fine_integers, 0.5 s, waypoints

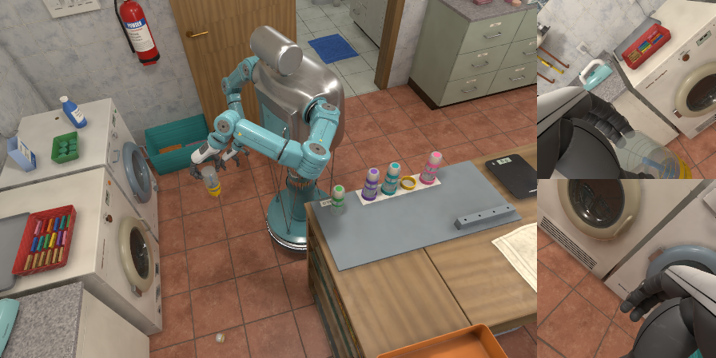R 273 -307 630, 0 0 -100, 92 -38 0, 60, tips 15 9 124, 21 84 126, 4 84 125. L 536 178 1210, 0 0 -100, -96 29 0, 44, tips 16 -17 124, 21 -76 126, 4 -75 126. Base. Camera 739 969 2063, -31 -57 -76, -81 57 -9
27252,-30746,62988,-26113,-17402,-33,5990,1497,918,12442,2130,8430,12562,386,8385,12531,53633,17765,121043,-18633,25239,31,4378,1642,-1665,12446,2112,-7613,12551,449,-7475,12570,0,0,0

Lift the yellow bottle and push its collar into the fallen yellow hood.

27271,-30754,62970,-26103,-17397,-24,5979,1510,892,12440,2126,8450,12562,390,8405,12534,53673,17736,121056,-18634,25239,34,2877,1824,-3874,12035,2048,-6074,12255,503,-6694,12373,12860,-4478,-846
